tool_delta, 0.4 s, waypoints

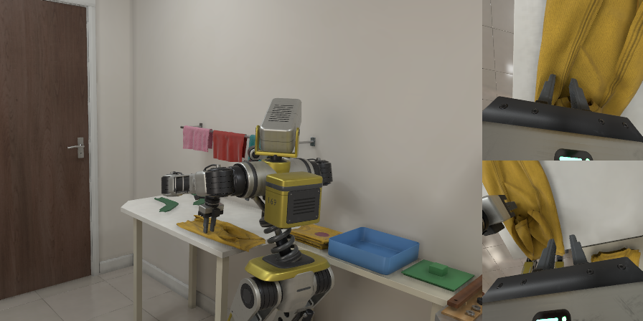R 60 477 1922, -6 100 6, 72 0 69, 28. L -123 625 1882, -9 99 9, 72 0 69, 28. Base. Camera 649, 1 16 99, 100 -4 0

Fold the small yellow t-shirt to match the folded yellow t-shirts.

L501499500500502500496 B500500500
